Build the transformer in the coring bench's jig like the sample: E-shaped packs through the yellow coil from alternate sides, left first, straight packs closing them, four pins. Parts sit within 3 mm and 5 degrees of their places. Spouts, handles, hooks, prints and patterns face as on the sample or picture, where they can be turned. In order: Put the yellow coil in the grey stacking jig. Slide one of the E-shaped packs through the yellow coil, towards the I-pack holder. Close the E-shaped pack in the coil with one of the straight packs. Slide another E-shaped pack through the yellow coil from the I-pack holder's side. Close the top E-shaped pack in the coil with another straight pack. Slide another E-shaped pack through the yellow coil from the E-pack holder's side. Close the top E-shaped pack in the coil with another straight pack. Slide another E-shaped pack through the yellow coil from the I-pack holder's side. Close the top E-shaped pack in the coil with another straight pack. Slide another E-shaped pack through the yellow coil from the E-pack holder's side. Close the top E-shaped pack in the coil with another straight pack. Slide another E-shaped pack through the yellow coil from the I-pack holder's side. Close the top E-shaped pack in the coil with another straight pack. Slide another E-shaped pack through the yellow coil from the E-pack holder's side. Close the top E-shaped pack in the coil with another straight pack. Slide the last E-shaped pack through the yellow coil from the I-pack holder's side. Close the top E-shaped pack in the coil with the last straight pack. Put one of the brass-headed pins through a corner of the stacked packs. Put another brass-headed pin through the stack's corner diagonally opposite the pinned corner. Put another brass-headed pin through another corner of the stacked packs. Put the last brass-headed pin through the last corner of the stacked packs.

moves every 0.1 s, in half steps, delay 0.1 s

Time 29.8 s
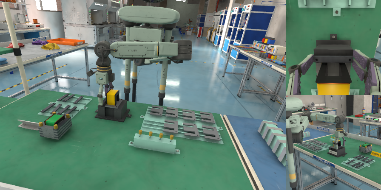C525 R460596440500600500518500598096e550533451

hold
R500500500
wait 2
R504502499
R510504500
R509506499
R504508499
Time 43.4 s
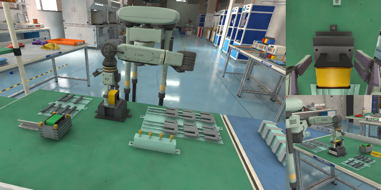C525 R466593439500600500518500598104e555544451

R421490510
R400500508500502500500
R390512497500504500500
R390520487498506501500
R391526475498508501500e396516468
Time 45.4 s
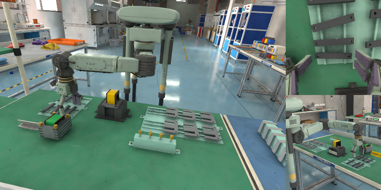C525 R417610433500600500525500597104e508550436

R500508500
hold
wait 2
R500500500500500500482
hold
hold
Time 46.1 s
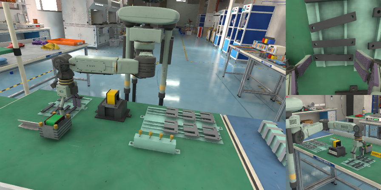C525 R417611433500600500525500597102e508550436

hold
hold
hold
hold
hold
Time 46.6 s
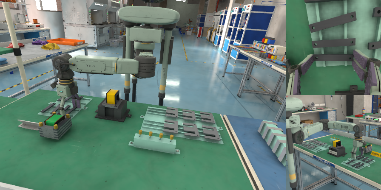C525 R417611433500600500525500597096e508550436

hold
hold
R500488500
R503472500
R514450502
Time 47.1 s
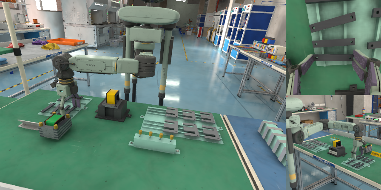C525 R417609433500600500525500597096e508549436

R529434506
R553428512500498500500
R575432515
R586434517502496499500
R589434518502496499500
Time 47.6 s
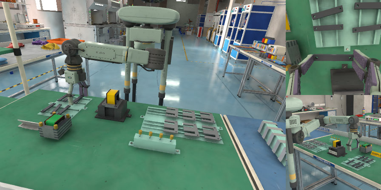C525 R432592436499600500524501597096e523540439

R592440515502496499500e581484524
R596450510500496497500e586492527
R604462504502496499500e592494535
R605472499502496499500e596476549
R609484494502496499500e600472561
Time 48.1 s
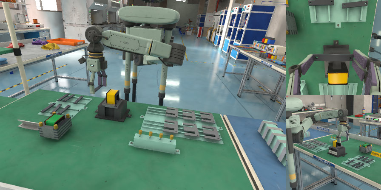C525 R457579438499600500520501598096e546536448

R611492490500496497500e596488562
R611498487502496499500e589512559
R606504486e584504566
R588520489e568492564
R561538493e548502547
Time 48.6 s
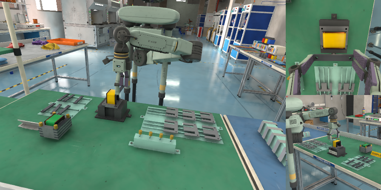C525 R485580435499600500518500598096e569534465

R529560496
R504570499
R485558503
R479532505
R485512503
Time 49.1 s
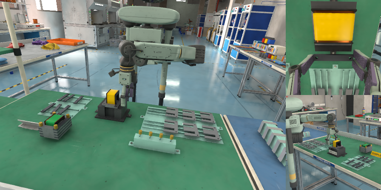C525 R486594435500600500518500598096e571540465

R493504500
hold
hold
hold
R492500503
R485500503
